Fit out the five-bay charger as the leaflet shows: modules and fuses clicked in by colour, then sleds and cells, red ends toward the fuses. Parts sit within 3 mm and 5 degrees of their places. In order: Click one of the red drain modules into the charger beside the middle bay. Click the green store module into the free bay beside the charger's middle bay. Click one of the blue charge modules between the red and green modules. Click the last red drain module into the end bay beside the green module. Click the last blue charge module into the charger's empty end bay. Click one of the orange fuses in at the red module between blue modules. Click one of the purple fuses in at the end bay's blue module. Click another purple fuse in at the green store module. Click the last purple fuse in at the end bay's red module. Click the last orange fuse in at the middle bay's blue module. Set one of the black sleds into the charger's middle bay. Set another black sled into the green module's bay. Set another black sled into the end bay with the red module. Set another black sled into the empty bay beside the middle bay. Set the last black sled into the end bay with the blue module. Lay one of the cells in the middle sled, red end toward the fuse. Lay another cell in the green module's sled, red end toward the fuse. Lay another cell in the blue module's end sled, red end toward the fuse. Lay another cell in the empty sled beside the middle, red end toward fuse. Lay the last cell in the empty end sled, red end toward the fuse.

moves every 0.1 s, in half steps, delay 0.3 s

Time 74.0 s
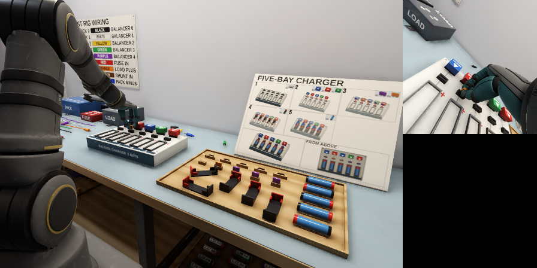C519 R436559447503599516548484586000t514532604i519544606m504545604e439490343

R504532498m499487493
R504536500498500501500i497470480
R504536500t506537474i497469480m500486492
hold
R503520501
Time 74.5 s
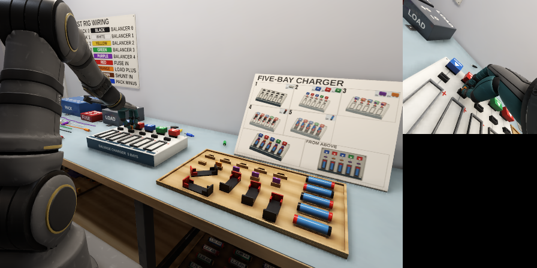C519 R436560447503598517548483586000t514535603i518545606m504546605e439490343

R504508500
R504506500
hold
hold
hold
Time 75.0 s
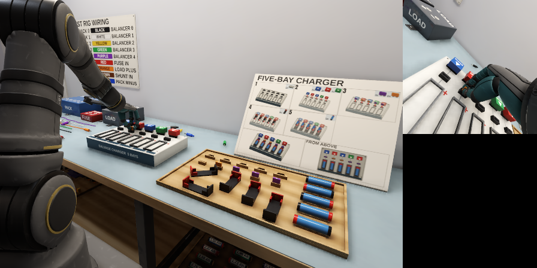C519 R436560447503599517547484586000t513535603i518545606m501546605e439490344

hold
R504504498t503521490i498483492m502492496
R504502498t500501500i500499500m500499500
Rt500499500i499501500m500501500
Rt500499500i499502500m499502500
R503502501t500499499i499502499m500502499
R503498501t500498499i500502499m500502499
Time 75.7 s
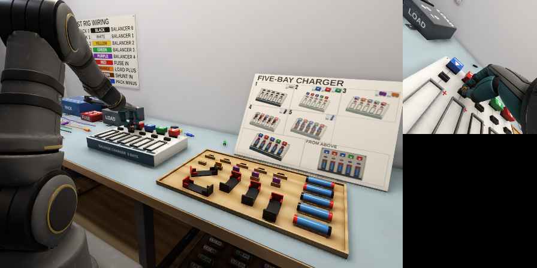C519 R436560447503599516548484586002t513533604i518547607m501547605e439490343

R503484501t500494500i500507499m501505500
R503468501t499493501i500505500m501503501
R501466502489498501500t499495502i500503500m502502501
R500472504480498501500t500499501
R500486504479498499500m501500500
